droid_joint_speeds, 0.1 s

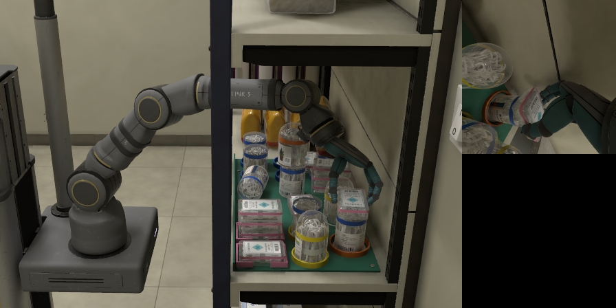R joints 9 33 -16 53 -8 52 -21, 607 -241 102, -6 -50 -86, 99 -10 0, 49, tips 13 8 105, 18 70 105, 4 70 105. Torso joints 399. Base. Camera 399 -1247 631, -2 92 -40, 100 2 0

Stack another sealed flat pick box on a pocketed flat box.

[-0.19, -0.07, -0.24, -0.07, -0.22, 0.31, 0.48, 0.57, 0.000, 0.000, 0.000, 0.000, 0.000, 0.000, 0.000, 0.000, 0.000, 0.000, 0.000, 0.000, 0.00]
